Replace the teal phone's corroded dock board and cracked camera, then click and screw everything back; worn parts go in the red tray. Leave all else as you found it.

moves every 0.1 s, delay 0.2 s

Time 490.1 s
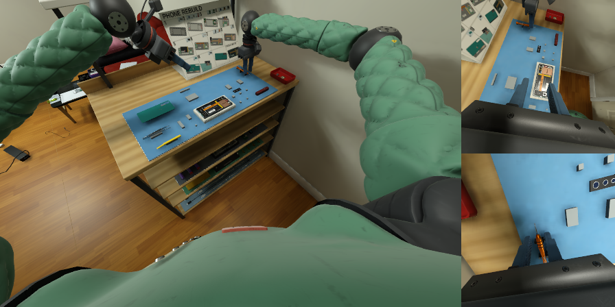C557 R525622471503600496422500438027e608555378 L461574396552574542562500422038e336576303

hold
hold
hold
R500499499500500500473
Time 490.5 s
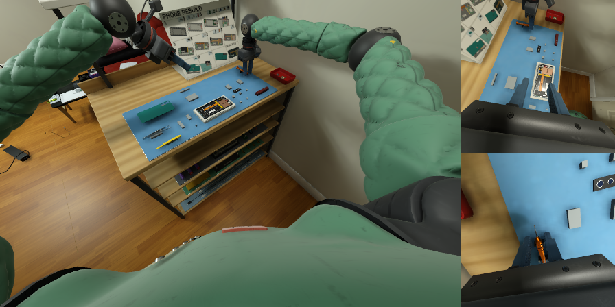C557 R525624471503600496422500438027e608555378 L461574395552574542562500422038e336576303

hold
R500498499
hold
hold
hold
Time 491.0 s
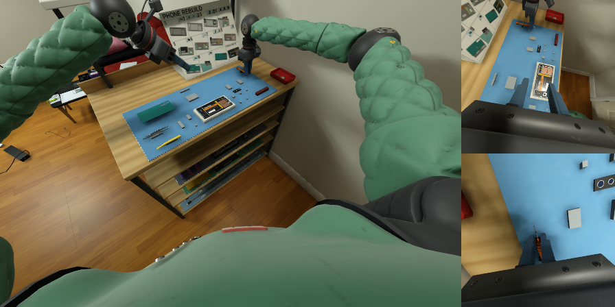C557 R525624471503600496422500438012e608555378 L461574396552574542562500422038e336576303

R500492499
R500486499
R499480498500499500500
R498476496500498501500
R494477492501495503500
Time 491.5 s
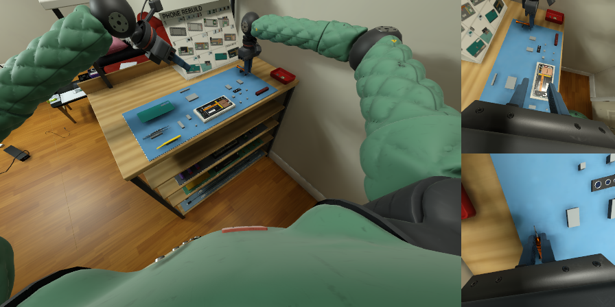C557 R525622471503600496422500438011e608554378 L461574395552574542562500422038e336576303

R489481487501492506500
R482487479501487509500
R477490473501482512500
R473490469501479514500
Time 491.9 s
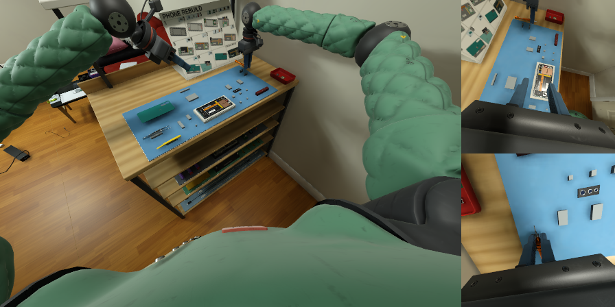C557 R523613468499600497426497432011e611551377 L461574395552574542562500422038e336576303

R471489466501477516500
R472490465501477516500
R471490464501477516500e505514497
R471489464502478516500
